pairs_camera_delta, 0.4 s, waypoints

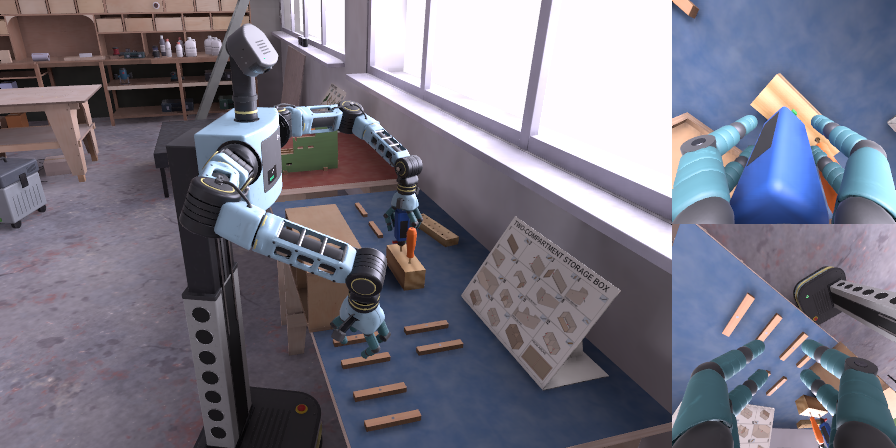R 49 244 1033, -3 71 70, -80 -43 41, 37, tips 19 -27 131, 19 26 130, -19 26 130, -19 -26 131. L 224 15 1656, -3 90 44, 83 27 -49, 55, tips 20 36 130, 19 -35 131, -19 -35 130, -19 35 130. Base. Camera 1735, -1 -90 -43

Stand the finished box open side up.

R: position x=-33 y=+5 z=+46 rotation rx=+16.9 ry=+16.6 rz=+17.7 grip=+3 thumb thumb_x=+0 thumb_y=-1 thumb_z=+0 index index_x=+0 index_y=+2 index_z=+0 middle middle_x=+0 middle_y=+2 middle_z=+0 ring ring_x=+0 ring_y=-2 ring_z=+0 | L: position x=+1 y=-94 z=-37 rotation rx=-0.1 ry=+0.5 rz=+0.0 grip=+5 thumb thumb_x=-1 thumb_y=+3 thumb_z=+1 index index_x=+0 index_y=-3 index_z=+1 middle middle_x=+0 middle_y=-3 middle_z=+1 ring ring_x=+0 ring_y=+3 ring_z=+1 | base forward=+0 left=+0 turn_left=+0.0
